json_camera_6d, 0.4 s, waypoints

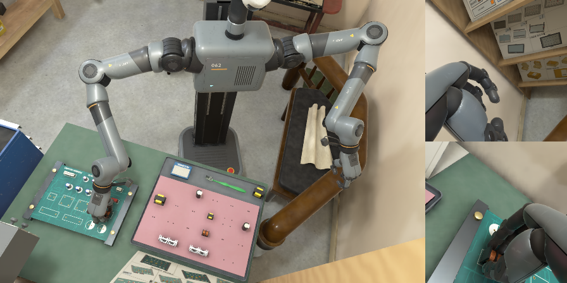R -405 277 1097, -7 49 87, -35 80 -48, 18, tips 17 28 124, 25 61 125, 6 64 125, -14 43 57. L 478 141 1096, -8 50 86, -36 -82 44, 11, tips 17 -28 107, 26 -65 109, 6 -44 75, -13 -40 66. Base. Camera 1164, 8 -49 -87
{"right": {"position": [-0.405, 0.277, 1.097], "rotation": [0.933, 0.341, -0.118, -0.354, 0.803, -0.479], "gripper": 0.018, "thumb": [0.017, 0.028, 0.124], "index": [0.025, 0.061, 0.125], "middle": [0.006, 0.064, 0.125], "ring": [-0.014, 0.043, 0.057]}, "left": {"position": [0.478, 0.141, 1.096], "rotation": [-0.930, 0.273, -0.248, -0.359, -0.823, 0.440], "gripper": 0.011, "thumb": [0.017, -0.028, 0.107], "index": [0.026, -0.065, 0.109], "middle": [0.006, -0.044, 0.075], "ring": [-0.013, -0.040, 0.066]}, "base": [0.000, 0.000, 0.000]}

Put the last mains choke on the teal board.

{"right": {"position": [-0.403, 0.272, 1.087], "rotation": [0.933, 0.341, -0.118, -0.354, 0.803, -0.479], "gripper": 0.041, "thumb": [0.017, 0.017, 0.124], "index": [0.026, 0.075, 0.125], "middle": [0.006, 0.075, 0.125], "ring": [-0.014, 0.040, 0.064]}, "left": {"position": [0.478, 0.141, 1.096], "rotation": [-0.930, 0.273, -0.248, -0.359, -0.823, 0.440], "gripper": 0.011, "thumb": [0.017, -0.028, 0.108], "index": [0.026, -0.066, 0.109], "middle": [0.006, -0.044, 0.074], "ring": [-0.013, -0.040, 0.066]}, "base": [0.000, 0.000, 0.001]}
